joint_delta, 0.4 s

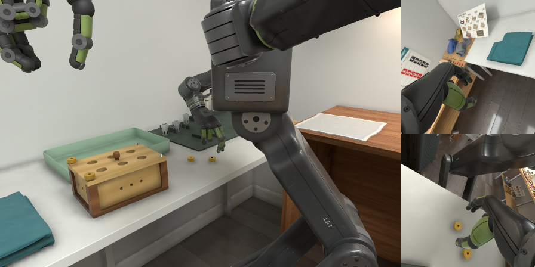R joints 25 67 -60 133 89 -77 -85, 166 -202 824, 0 -1 -100, -76 65 0, 77, tips 16 2 124, 24 92 125, 6 95 125, -10 40 66, -21 39 60. L joints 73 138 -45 128 110 -72 19, 206 481 1176, 1 0 -100, -94 -33 -1, 34, tips 15 -22 124, 23 -71 125, 7 -71 125, -10 -41 66, -21 -39 60. Torso joints 436. Base. Camera -26 768 1192, 22 -92 -31, -97 -22 -3

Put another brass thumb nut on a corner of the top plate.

R506453471462469452434464t500520500i500482500m500481500r500500500l500500500 Lt500500500i500500500r500500500l500500500 B500500500
